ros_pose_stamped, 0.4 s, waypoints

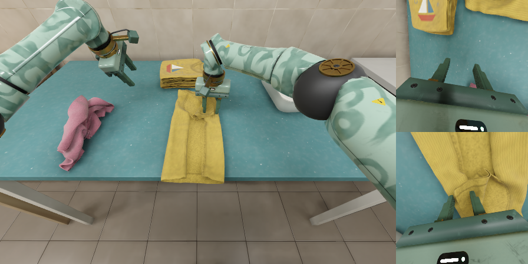R 678 -49 29, 0 0 -100, 14 99 0, 36. L 742 237 136, 44 -14 -89, -90 -1 -44, 55. Base. Head 0 49. Camera 226 0 417, 66 0 -75, 0 -100 0
right_pose: {position: {x: 0.6780, y: -0.0493, z: 0.0293}, orientation: {x: -0.072, y: -0.997, z: -0.001, w: 0.001}}
right_gripper: {position: 0.0362}
left_pose: {position: {x: 0.7416, y: 0.2370, z: 0.1356}, orientation: {x: -0.677, y: 0.696, z: -0.211, w: 0.111}}
left_gripper: {position: 0.0547}
base: {forward: 0.0000, left: 0.0000, turn_left: 0.000}
head: {pan: -0.001, tilt: 0.851}

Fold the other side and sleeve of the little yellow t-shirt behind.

right_pose: {position: {x: 0.6793, y: -0.0419, z: 0.0298}, orientation: {x: -0.072, y: -0.997, z: -0.001, w: 0.001}}
right_gripper: {position: 0.0158}
left_pose: {position: {x: 0.7419, y: 0.2370, z: 0.1353}, orientation: {x: -0.678, y: 0.696, z: -0.210, w: 0.110}}
left_gripper: {position: 0.0552}
base: {forward: 0.0002, left: 0.0000, turn_left: 0.000}
head: {pan: -0.002, tilt: 0.851}
